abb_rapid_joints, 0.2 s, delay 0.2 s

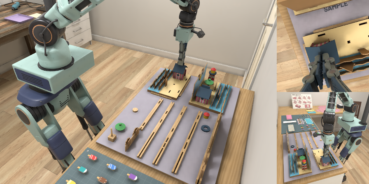R joints -23 50 33 79 -29 59 -118, 458 408 124, 0 1 -100, 0 -100 -1, 2. Torso joints 374. Base. Camera 718 -564 662, -37 71 -60, 88 47 1
MoveAbsJ [-23.4,50.4,33.2,78.8,-29.2,59.0,-118.0], vmax, fine, tool0;
g_MoveTo 1.7;
Set_torso [374.0];
Set_base [0.0,0.0,0.0];

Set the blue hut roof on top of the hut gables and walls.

MoveAbsJ [-23.6,51.1,32.9,78.9,-29.5,58.2,-117.8], vmax, fine, tool0;
g_MoveTo 0.0;
